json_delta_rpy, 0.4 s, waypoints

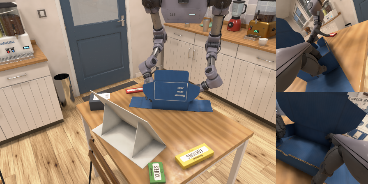R 240 -126 54, -7 42 -90, 99 17 0, 96, tips 15 -37 107, 29 132 104, 5 133 105, -19 134 102, -45 125 81. L 214 87 47, -4 -32 -95, -19 93 -31, 2, tips 15 -38 124, 21 -55 125, 5 -55 125, -11 -53 122, -29 -51 110. Base. Camera 1444 124 810, -82 -27 -51, -29 96 -4

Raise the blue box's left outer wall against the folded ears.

{"right": {"position": {"x": -0.3, "y": 0.2, "z": -0.5}, "rotation": {"roll": 0.1, "pitch": 0.2, "yaw": 0.1}, "thumb": {"thumb_x": 0.1, "thumb_y": -0.2, "thumb_z": -0.3}, "index": {"index_x": -0.3, "index_y": 0.2, "index_z": -0.1}, "middle": {"middle_x": 0.0, "middle_y": -0.6, "middle_z": 0.5}, "ring": {"ring_x": 0.0, "ring_y": -1.1, "ring_z": 0.1}, "little": {"little_x": -0.1, "little_y": 0.2, "little_z": 0.1}}, "left": {"position": {"x": -0.2, "y": -0.1, "z": -0.4}, "rotation": {"roll": 0.0, "pitch": -0.1, "yaw": 0.0}, "grip": 0.21, "thumb": {"thumb_x": 0.0, "thumb_y": 11.9, "thumb_z": 0.0}, "index": {"index_x": 1.1, "index_y": -10.7, "index_z": 0.0}, "middle": {"middle_x": 0.0, "middle_y": -11.0, "middle_z": 0.0}, "ring": {"ring_x": -1.1, "ring_y": -10.9, "ring_z": -0.1}, "little": {"little_x": -3.3, "little_y": -15.4, "little_z": 0.0}}, "base": {"forward": 0.1, "left": -0.1, "turn_left": 0.0}}
